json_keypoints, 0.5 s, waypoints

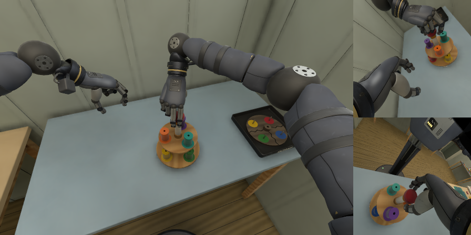R 495 -6 230, -1 1 -100, -99 16 1, 51, tips 15 14 125, 24 80 126, 6 80 126, -10 40 66, -21 39 60. L 515 214 262, 0 1 -100, -61 79 1, 54, tips 15 -12 124, 24 -81 126, 6 -81 126, -10 -40 66, -22 -39 60. Base. Head 0 48. Camera 129 0 630, 67 0 -74, 0 -100 0
{"right": {"points": [495.6, -7.2, 349.7, 529.8, -11.3, 229.3, 459.6, 0.0, 230.0], "thumb": [14.7, 13.8, 124.8], "index": [23.9, 79.8, 125.8], "middle": [6.2, 79.9, 125.8], "ring": [-10.0, 40.3, 65.9], "little": [-21.2, 38.8, 59.9]}, "left": {"points": [515.5, 213.1, 381.6, 492.7, 243.0, 261.8, 538.1, 184.5, 261.4], "thumb": [14.9, -12.1, 124.4], "index": [23.8, -81.2, 125.5], "middle": [6.4, -80.9, 125.7], "ring": [-9.8, -40.0, 66.1], "little": [-21.6, -38.8, 59.7]}, "base": [0.0, 0.0, 0.000], "head": [-0.001, 0.837]}

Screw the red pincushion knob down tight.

{"right": {"points": [495.8, -6.4, 350.4, 528.2, 8.4, 230.4, 463.6, -21.3, 230.4], "thumb": [14.8, 13.6, 124.8], "index": [23.9, 80.0, 125.8], "ring": [-10.1, 40.6, 66.0], "little": [-20.9, 38.8, 59.9]}, "left": {"points": [515.1, 213.2, 381.5, 492.3, 242.9, 261.7, 537.6, 184.6, 261.4], "thumb": [15.0, -12.1, 124.4], "index": [23.8, -81.4, 125.5], "middle": [6.3, -80.5, 125.6], "ring": [-9.9, -40.2, 65.3], "little": [-21.5, -38.7, 59.8]}}
